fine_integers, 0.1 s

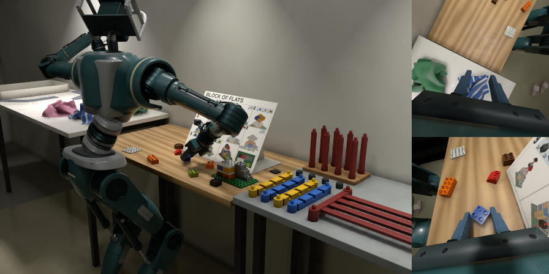R 276 -128 32, -6 73 -68, 100 7 0, 43. L 285 501 322, 9 -33 -94, -97 -24 -1, 40. Base. Camera -785 -1367 584, 66 70 -28, 73 -69 -1
27568,-12845,3187,-16644,-17867,-7205,4315,28470,50107,32176,22874,-17867,4098,4039,0,0,0

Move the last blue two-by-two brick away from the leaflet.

27584,-12843,3004,-16638,-17869,-7203,3357,28472,50106,32177,22874,-17868,4097,4039,0,17,0
